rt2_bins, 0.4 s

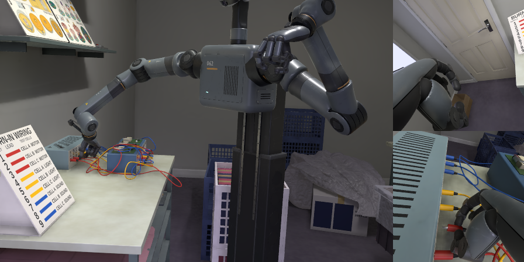R 361 -665 851, 26 -26 -93, -89 -44 -13, 0, tips 17 34 108, 25 54 109, 6 45 64, -14 43 56. L 392 440 1296, 20 -2 -98, -97 11 -20, 10, tips 18 -28 107, 26 -65 109, 6 -44 75, -13 -40 67. Base. Camera 1235 1110 1307, -66 -74 -16, -75 66 4

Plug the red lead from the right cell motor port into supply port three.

0 133 124 127 126 128 128 255 128 128 128 128 128 128 128 128 128 128 128 128 128 128 128 128 128 128 228 128 128 128 128 128 128 128 128 128 128 128 128 128 128 128
